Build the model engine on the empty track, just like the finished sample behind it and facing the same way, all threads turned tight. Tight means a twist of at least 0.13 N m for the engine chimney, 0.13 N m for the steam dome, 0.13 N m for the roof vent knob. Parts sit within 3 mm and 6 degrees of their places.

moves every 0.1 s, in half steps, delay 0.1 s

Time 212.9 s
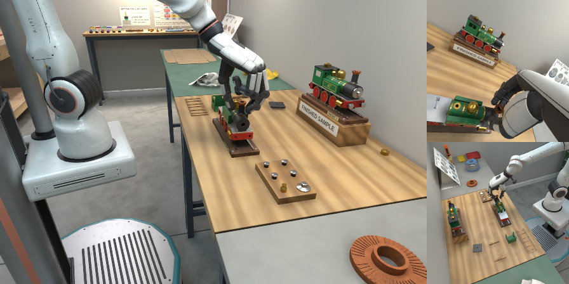C529 R523567425500600498599500486028t521542677i533591678m509591678r486557594l470555584e390475433

R500500497501468498500
R498500499501468498500
R498500499503466500500
R501498498502464501500
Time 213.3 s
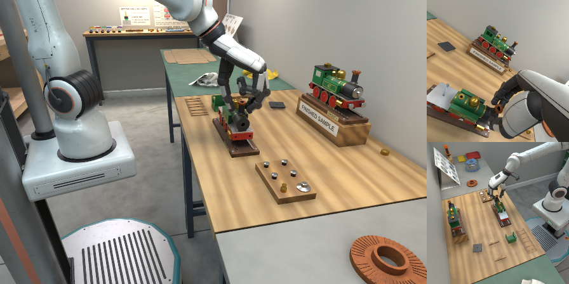C529 R523567425501600499599500511028t521542677i533591678m509591678r486557594l470555584e392475434

R501500498500460500500
R501500498501456498500
R500500497503452500500
R500500497502448501500
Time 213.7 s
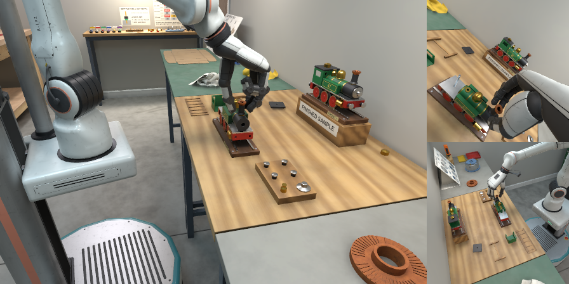C529 R523567425501600499591499541028t521542677i533591678m509591678r486557594l470555584e399474434

R500500497500440503500
R500500497500434503500
R500502497502430501500
R501502498502428501500
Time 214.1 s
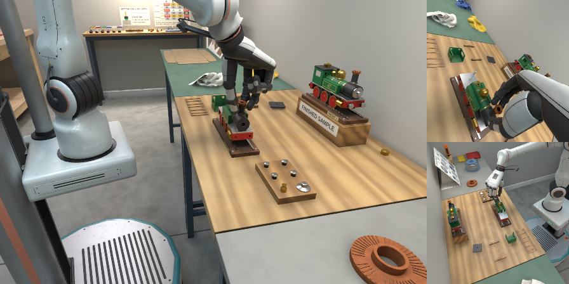C529 R523567424501600499565500576028t521542677i533591678m509591678r486557594l470555584e412474430

R501502498500422503500
R501502498499418504500
R501502498499420504500
R500502500499428504500
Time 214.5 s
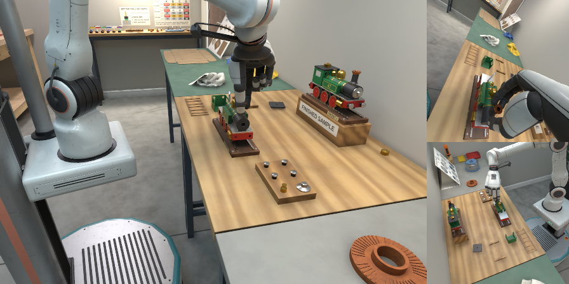C529 R523567424503600500512500599028t521542677i533591678m509591678r486557594l470555584e429477424

R500502500499440504500
R500500500499458504500
R498500499499480504500
hold
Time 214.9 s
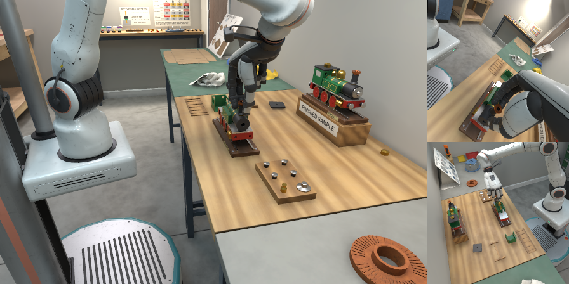C529 R524567424502600500467500594028t521542677i533591678m509591678r486557594l470555584e442482422

hold
hold
hold
Rt500504500i500496500m500497500
R500500500t500506500i500494500m500495500
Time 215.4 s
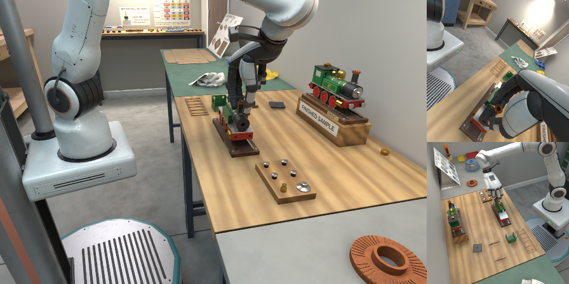C529 R524567424501600500465500594028t521542677i533591678m509591678r486557594l470555584e443482422

R500500500500502500500t500506500i500494500m500495500
Rt500506500i500494500m500495500
Rt500505500i500494500m500495500
Rt500505500i500496500m500495500
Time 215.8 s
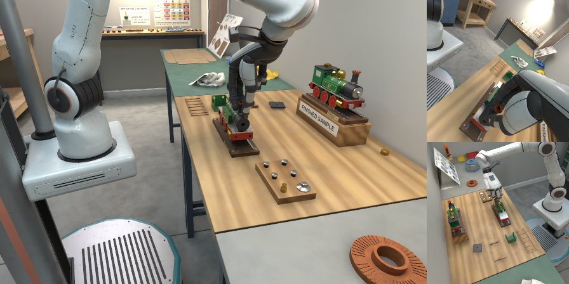C529 R524568424500600500466500594015t522549677i534584679m509585678r486557594l470555584e443482421

Rt500505500i500499499m500495500
Rt500502499i500496498m500499499
Rt500506497i499493498m500498498r500500498l500500499
R497498500500504500500t501510496i499492498m499496497r500500496l501500496
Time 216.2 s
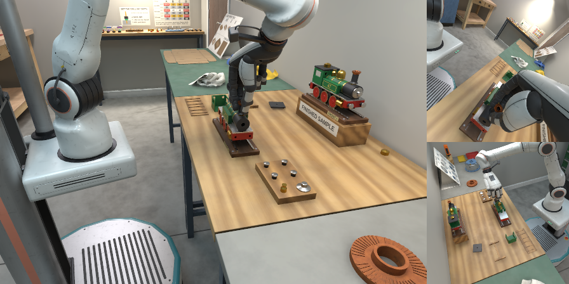C529 R524567424500600500466500594008t522552677i534583678m509581678r486557594l470555584e443482421

R497498500500520500500r500500496l501501496
R497498500500542500500r500500496l501501496
R497496500498562499500t501510497r500500496l501501496
R496496502500574497500t502512497i498493498m500496499r500500496
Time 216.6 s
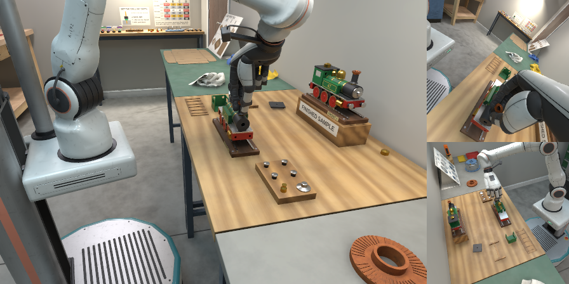C529 R524568424500600500481500598006t521553676i535580678m508580677r486557589l470556580e439481422

R496498502500580497500t503513496i498492497r500501496l500501497
R496498502500580497500r500501496l500501497
R497498503500576497500m500496498r499501496l500501497
R497496503500576497500r499501497l500501497
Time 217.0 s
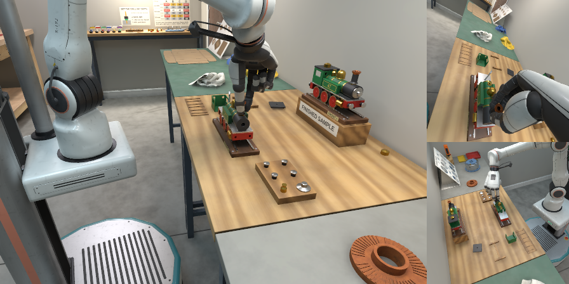C529 R523568424499600499538501592005t520553676i535580678m508580677r486557584l470558576e423476425

R497496503498570496500
R497498503498566496500r500502498l500501499
R497498503498558496500
R500496503498552496500
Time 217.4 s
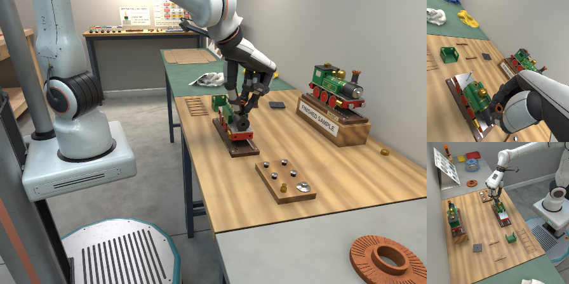C529 R523568424499600500581501559005t520553676i535579678m508580677r486559581l469559573e407474432

R500496503498548496500r499502499
R500496503498544499500
R500498503498540499500
R500498503498536499500
